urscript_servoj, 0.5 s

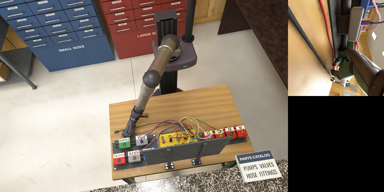R joints 28 79 -17 93 1 -49 -43, 477 -417 13, 3 -76 -65, 100 4 0, 12, tips 15 28 124, 15 66 126, 6 44 75, -10 40 66, -21 39 59. Torso joints 856. Base. Camera 1012 -174 1408, -51 -4 -86, 12 99 -12
servoj([0.4833, 1.3729, -0.3037, 1.6294, 0.0218, -0.8485, -0.7550])
rq_move(224)
set_thumb([0.015, 0.028, 0.124])
set_index([0.015, 0.066, 0.126])
set_middle([0.006, 0.044, 0.075])
set_ring([-0.010, 0.040, 0.066])
set_little([-0.021, 0.039, 0.059])
set_torso([0.856])
set_base([0.000, 0.000, 0.0000])

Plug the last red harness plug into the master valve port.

servoj([0.4794, 1.3772, -0.3049, 1.6282, 0.0298, -0.8512, -0.7598])
rq_move(247)
set_thumb([0.015, 0.034, 0.124])
set_index([0.015, 0.061, 0.125])
set_middle([0.006, 0.043, 0.075])
